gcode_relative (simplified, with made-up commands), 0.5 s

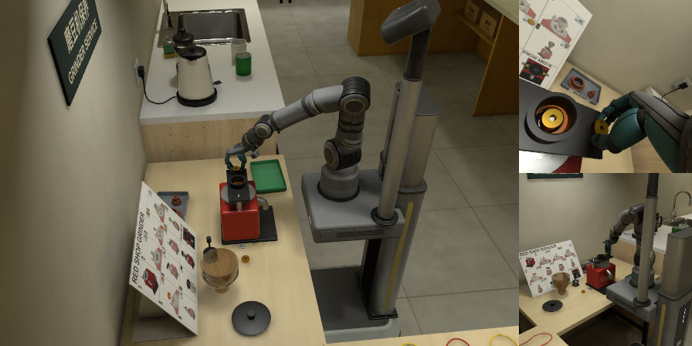R 415 -64 219, 0 1 -100, 90 -43 0, 20, tips 11 22 104, 19 55 105, 5 55 105. Base. Camera 433 1270 1252, -6 -78 -62, -100 8 -1

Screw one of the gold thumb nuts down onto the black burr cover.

G91 G1 X-0.9 Y-0.8 Z-1.7 A0.1 B-0.2 C-58.5 S5.1
M100 (thumb) 1.0 0.1 -0.7
